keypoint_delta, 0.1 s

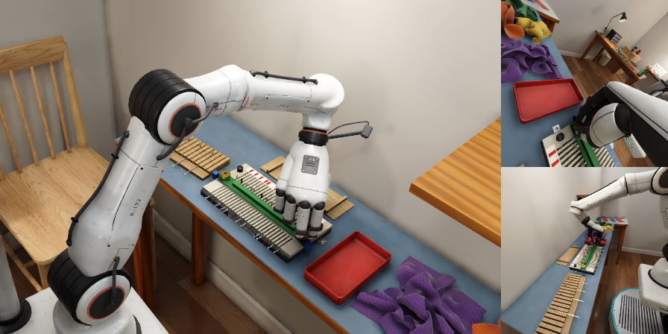R 198 876 895, -1 100 1, -18 0 -98, 7, tips 21 51 177, 34 82 179, 9 77 175, -14 57 94, -30 55 85. Base. Camera 936, 5 62 78, 100 -8 0

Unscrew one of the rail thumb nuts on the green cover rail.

R500504500486500501516500495t500500500i499499499m501509505r500500500l500500500 B500500500
